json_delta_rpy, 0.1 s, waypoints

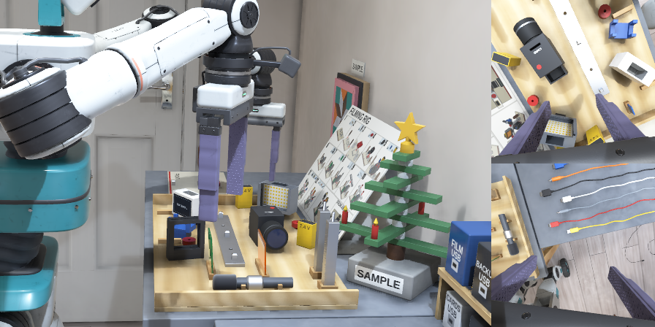R 330 -389 253, 0 0 -100, -42 -91 0, 128. L 499 193 136, 0 0 -100, -93 36 0, 80. Base. Camera 168 -1322 535, 20 95 -24, 98 -19 5

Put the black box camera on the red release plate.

{"right": {"position": {"x": 0.5, "y": -0.3, "z": -0.5}, "rotation": {"roll": 0.1, "pitch": -0.3, "yaw": 0.1}}, "left": {"position": {"x": 13.6, "y": -97.4, "z": -14.5}, "rotation": {"roll": -0.4, "pitch": -0.2, "yaw": 20.8}}}
